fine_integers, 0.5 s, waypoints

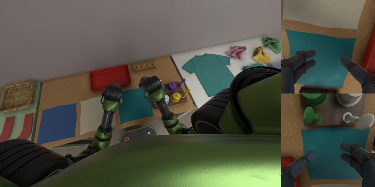R 392 -129 124, 0 0 -100, -100 -5 0, 51, tips 0 -35 145, 12 33 146, -12 34 146. L 394 59 123, 0 0 -100, 100 1 0, 51, tips 0 35 146, 12 -34 147, -12 -34 147. Base. Camera 90 -15 795, 40 -10 -91, -25 -97 0
39196,-12851,12437,-22733,21648,-21,5114,0,-3469,14504,1152,3337,14631,-1151,3373,14618,39435,5911,12348,22035,22351,39,5134,0,3482,14558,1152,-3365,14666,-1151,-3359,14661,0,0,0

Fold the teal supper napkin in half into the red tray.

36529,-12926,5127,-22925,21453,-8,5136,0,-3495,14507,1151,3372,14636,-1151,3408,14623,36891,5777,5074,22057,22352,-2,5144,0,3481,14562,1151,-3313,14661,-1151,-3318,14655,-1,-10,-2
